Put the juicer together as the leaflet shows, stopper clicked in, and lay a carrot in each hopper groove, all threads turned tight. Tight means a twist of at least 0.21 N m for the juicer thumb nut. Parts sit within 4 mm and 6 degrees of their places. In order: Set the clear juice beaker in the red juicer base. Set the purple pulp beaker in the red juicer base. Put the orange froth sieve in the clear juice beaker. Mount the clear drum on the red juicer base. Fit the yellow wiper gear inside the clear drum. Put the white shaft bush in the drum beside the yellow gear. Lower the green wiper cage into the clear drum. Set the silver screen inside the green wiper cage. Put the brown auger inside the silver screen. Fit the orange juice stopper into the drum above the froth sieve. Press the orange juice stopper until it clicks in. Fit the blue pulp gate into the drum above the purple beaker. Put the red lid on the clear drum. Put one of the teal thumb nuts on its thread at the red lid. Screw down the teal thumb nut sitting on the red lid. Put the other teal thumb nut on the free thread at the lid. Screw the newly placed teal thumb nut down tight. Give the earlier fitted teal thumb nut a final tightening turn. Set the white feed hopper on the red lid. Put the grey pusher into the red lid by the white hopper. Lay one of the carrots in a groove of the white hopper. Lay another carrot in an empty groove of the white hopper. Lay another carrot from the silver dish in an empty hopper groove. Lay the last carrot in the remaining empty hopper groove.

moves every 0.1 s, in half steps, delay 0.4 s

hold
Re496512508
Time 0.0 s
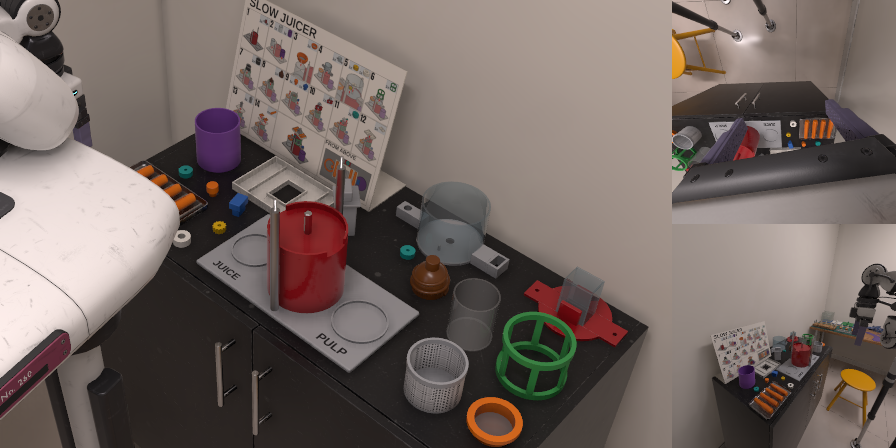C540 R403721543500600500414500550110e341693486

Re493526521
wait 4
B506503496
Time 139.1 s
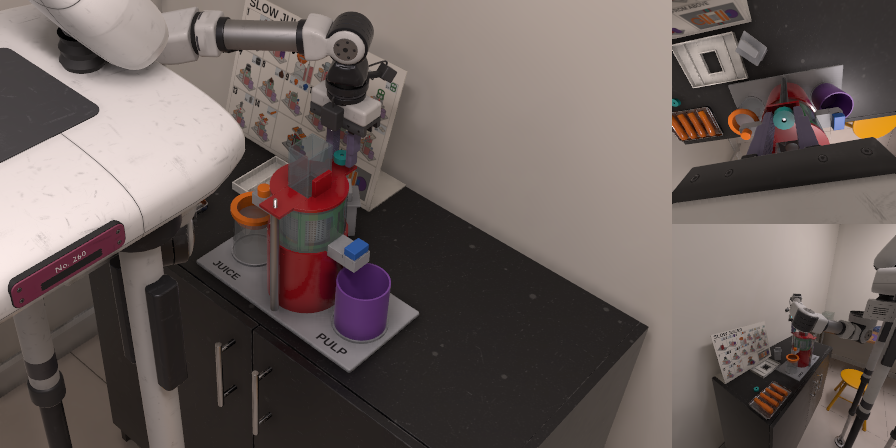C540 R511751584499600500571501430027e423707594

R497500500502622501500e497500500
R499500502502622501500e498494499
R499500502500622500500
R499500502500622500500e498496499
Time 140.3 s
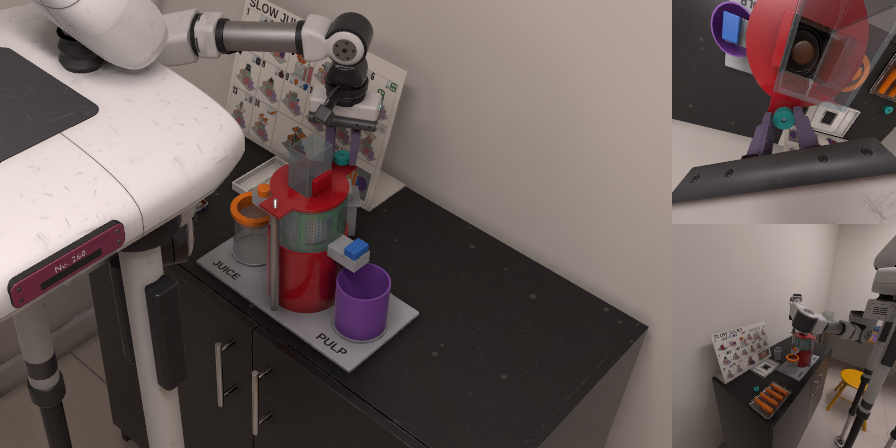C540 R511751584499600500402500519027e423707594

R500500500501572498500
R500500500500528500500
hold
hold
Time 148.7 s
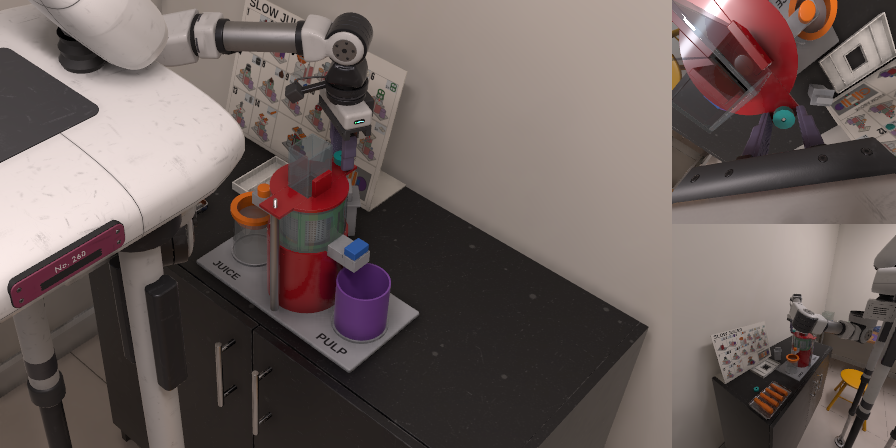C540 R511751584500600500451500587035e423707594

R499500502500378500500e497478492
R499500502500378500500e497486495
R500500500500378500500e499504502
R500500500500378500500e500498500
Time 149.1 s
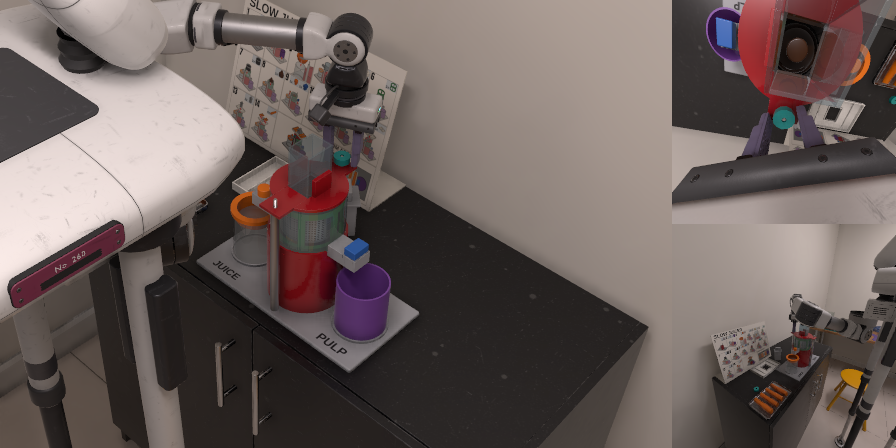C540 R511751584499600500404499528035e421699591

R500500500500378500500e500508503
R500498500500378500500e498496499
R500500500500378500500e500508503
R500500500500378500500e498496499
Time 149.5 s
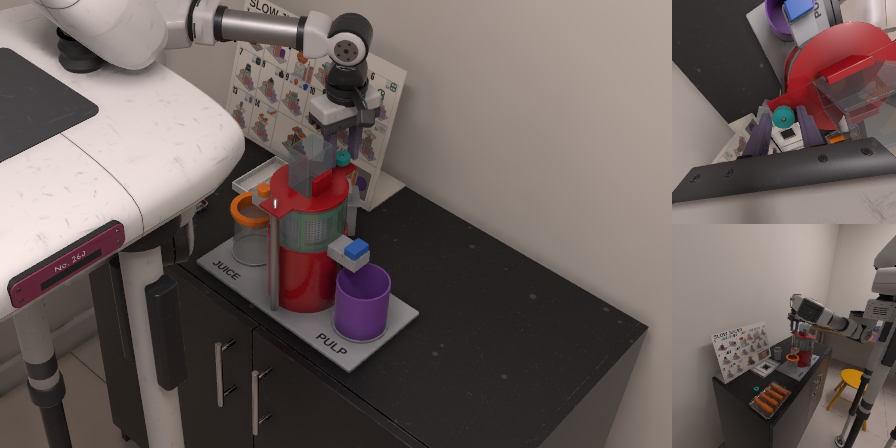C540 R511751584499600500424499435035e421695590

R500500500500378500500e498498499
R500500500502378501500e500492497
R500500500502378501500e499504502
R500500500500378500500e497502500
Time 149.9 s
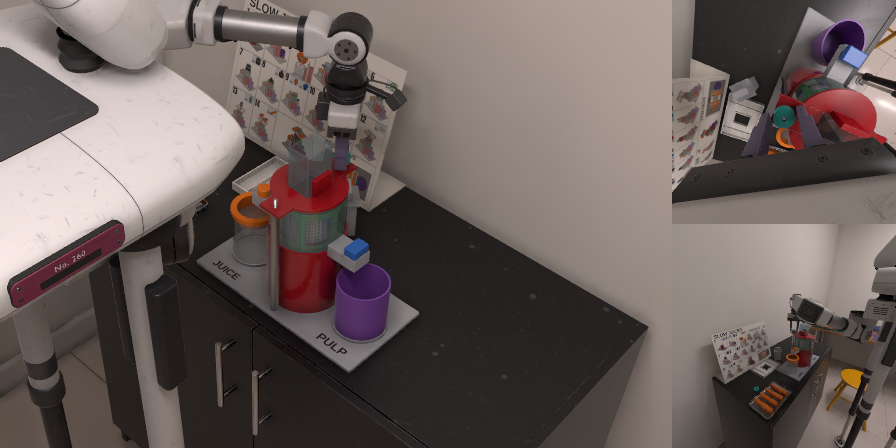C540 R511751584499600500492500400035e421696590

R500500500500378500500e499504502
R500500500500378500500e498498499
R500500500500378500500e497502500
R500500500500378500500e498498499
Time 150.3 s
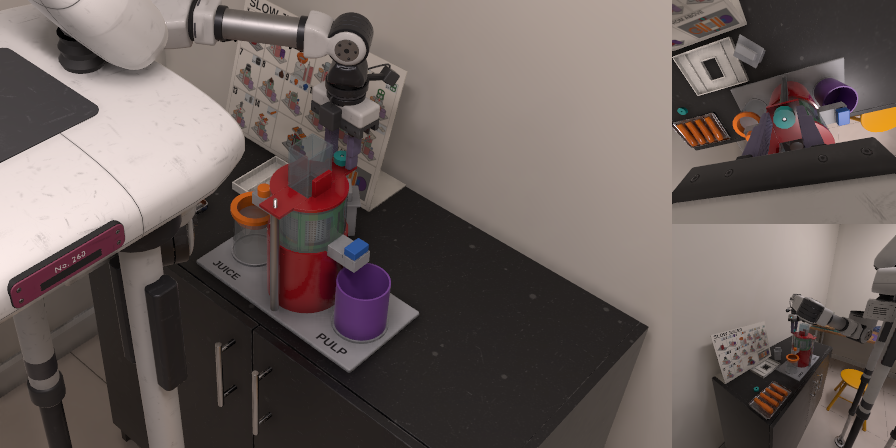C540 R511751584499600500579501439035e421695590

R500500500500378500500e500492497
R500500500500378500500e498498499
R500500500500386500487
R500500500500428500500e500488494
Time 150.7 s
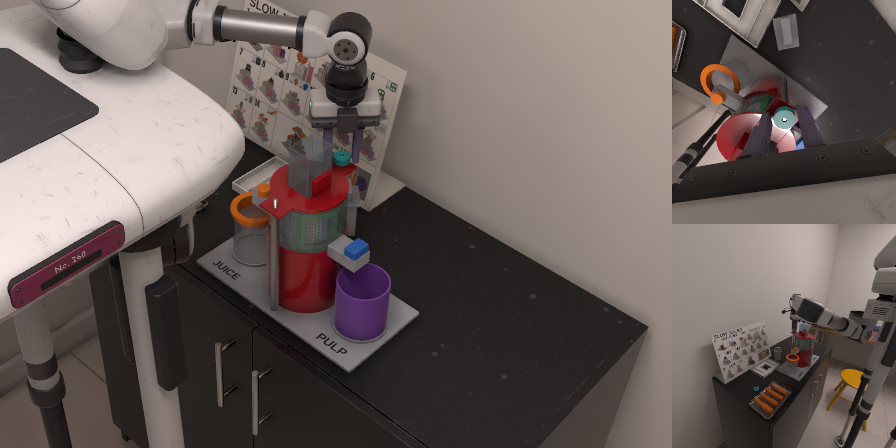C540 R511751584499600499599501512035e421696590

hold
R501500498500496500500
hold
hold
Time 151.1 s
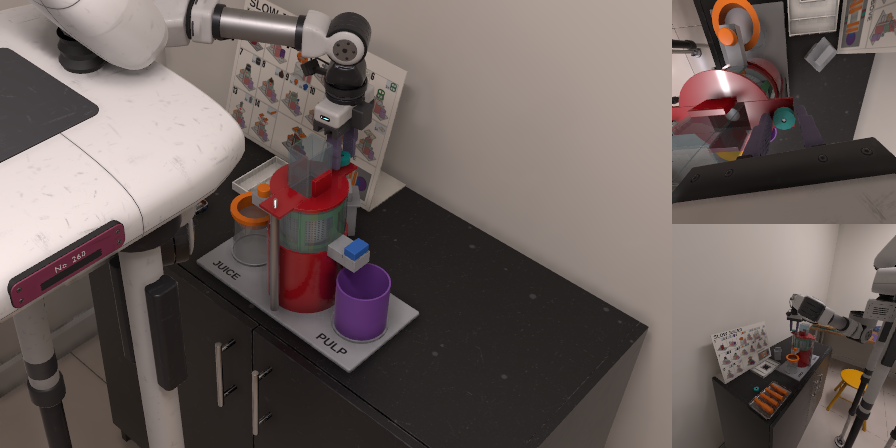C540 R511751584500600500555500584035e421694589

R500500500500508500500
R500502500500550500500
R500502500500594500500
R500502500500618500500
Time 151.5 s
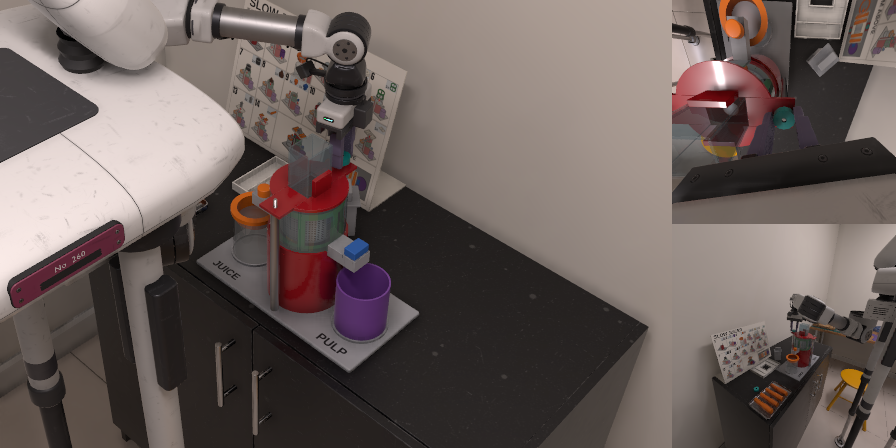C540 R511751584500600500544500590027e421693589

R498502499500622500500
R498502499500622500500e508546515
R498502499500622500500
R498502499500624500500e506526508
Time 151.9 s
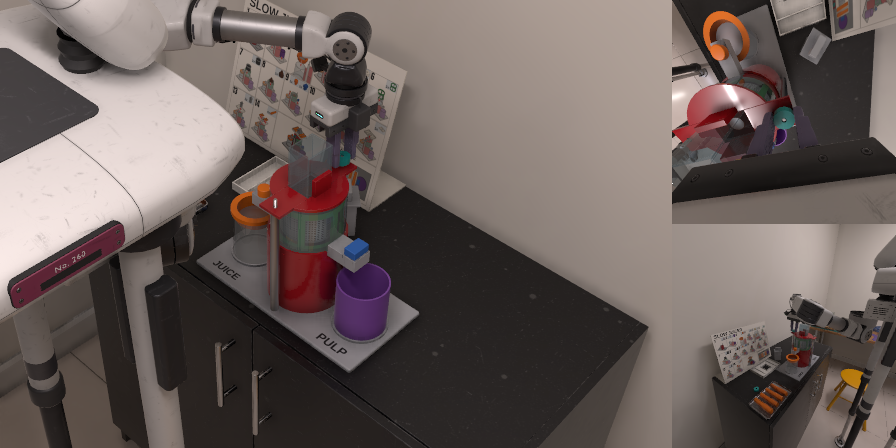C540 R511751584500600500579500562027e421697590

R498502499500624500500e503508503
R498502499500622500500e502506501
R498502499500622500500e498496499
R497502500500624500500
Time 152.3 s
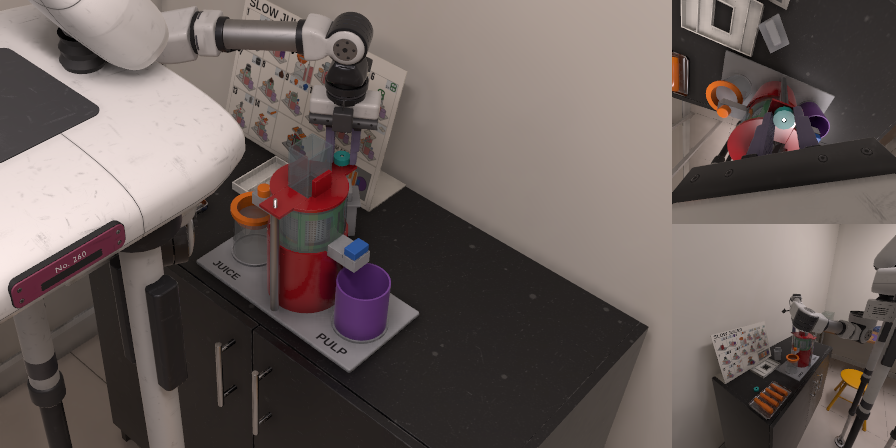C540 R511751584499600500599501489027e422705593

R497502500500624500500e498496499
R497502500500622500500e497494497
R497502500500622500500
R497502500500622500500e498498499
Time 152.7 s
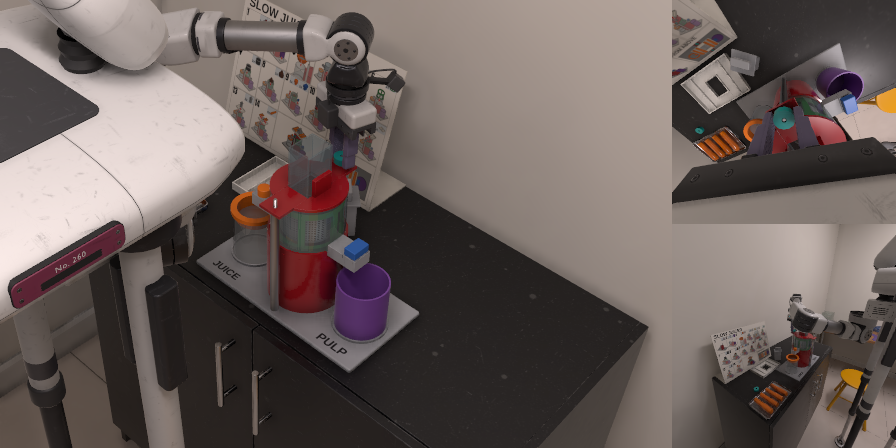C540 R511751584499600500554500416027e423706594

R499502502500622500500
R499502502500622500500e497500500
R499502502500622500500e498496499
R499502502500622500500
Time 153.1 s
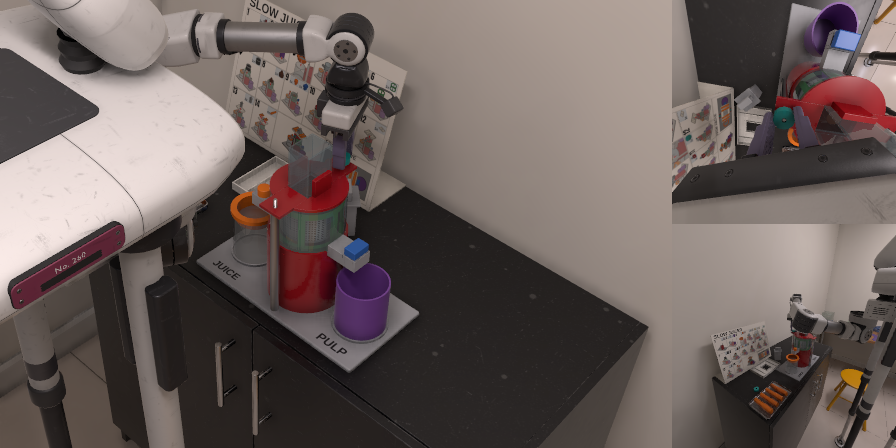C540 R511751584499600500469500405027e423707594

R499502502500622500500e498498499
R499502502501622498500e497496497
R500502503501622498500e500504500
R500502503500622500500e497502500
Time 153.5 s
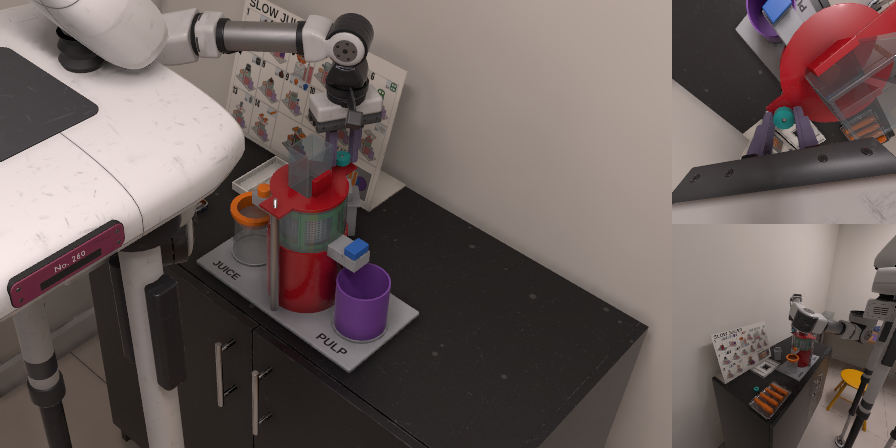C540 R511751584499600500403499474027e423706594

R502502501500622500500
R502502501500622500500
R502502501500614500500
R502500501500572500500
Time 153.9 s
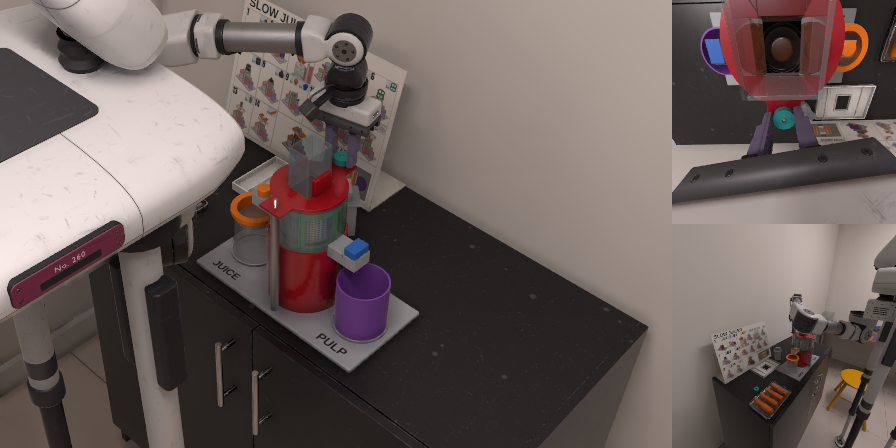C540 R511751584500600500419500559027e423707594

R500500500500528500500
hold
hold
R500500500500500500512
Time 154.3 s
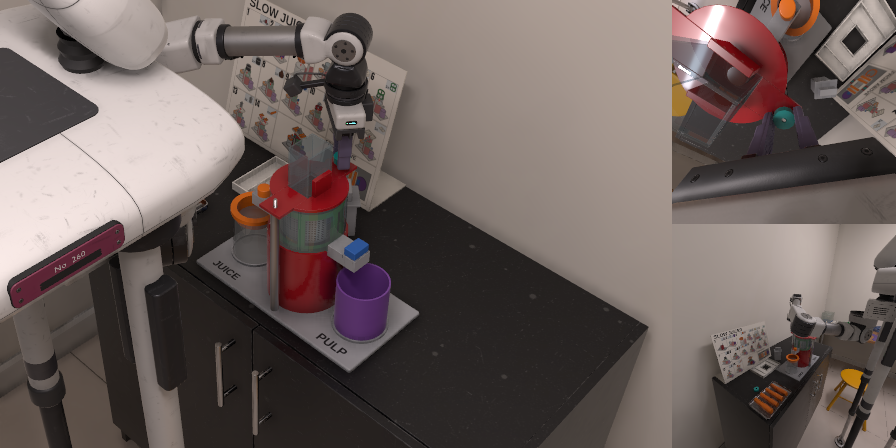C540 R511752584499600500489500599027e424712595

hold
hold
hold
hold
hold
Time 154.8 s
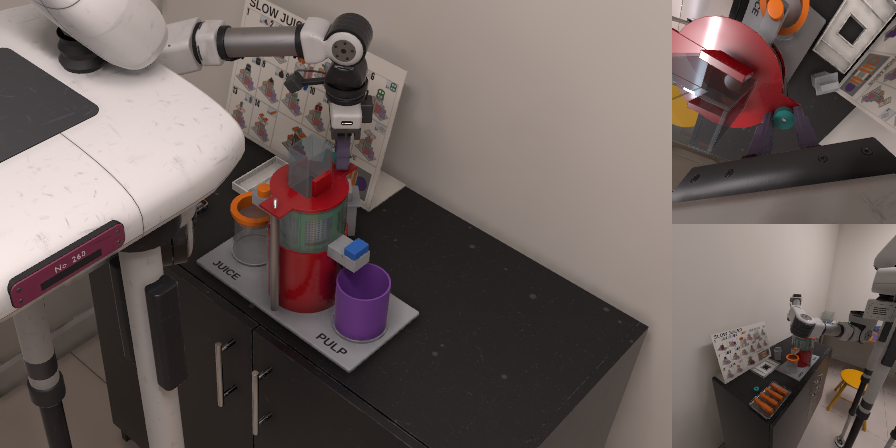C540 R511752584500600500494500600027e424713595

R497474503500496500500
R489450509500486500506e491466492
R469452526500464500500e463462484
R451474542500442500500e439444469
R441498550500430500500e428454464
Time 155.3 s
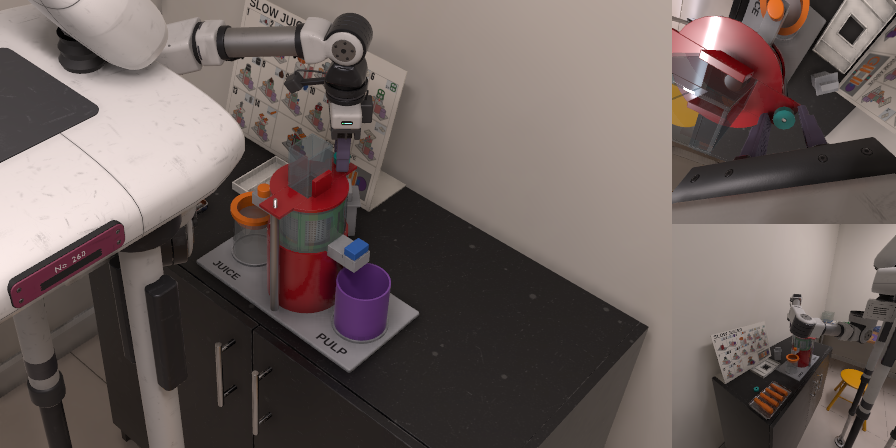C540 R511751584499600500494500600039e424713595

R440514551500428500500e434478470
R443530548500428500500e441502476
R445542545500426500500e449506477
R447548544500426500500e451506477
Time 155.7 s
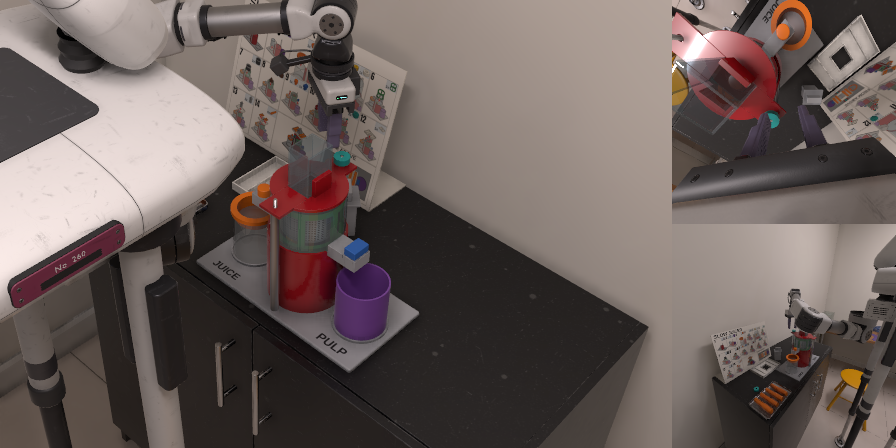C540 R503743590500600500464500593043e417704591

R449548544500428500500
R449548544500428500500
R448550545500426500500
R447550544500426500500
